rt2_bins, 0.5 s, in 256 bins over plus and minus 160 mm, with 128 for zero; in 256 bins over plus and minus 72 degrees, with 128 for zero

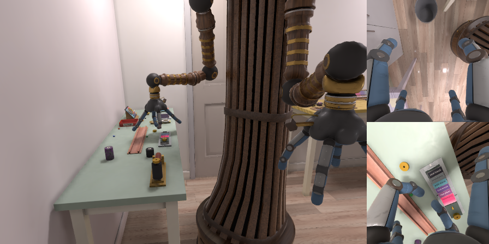R 274 -441 58, -1 0 -100, 46 89 0, 30, tips 0 -25 163, 144 0 160, 0 25 163, -139 0 163. L 492 466 146, 0 0 -100, 0 -100 0, 195, tips 0 110 179, 110 0 179, 0 -110 179, -110 0 179. Base. Camera 1095 537 445, -70 -65 -27, -67 74 -4

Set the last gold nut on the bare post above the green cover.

0 105 85 127 128 128 192 216 128 128 128 128 128 128 128 128 128 127 128 127 128 128 128 128 128 128 0 128 128 128 128 128 128 128 128 128 128 128 128 128 128 128
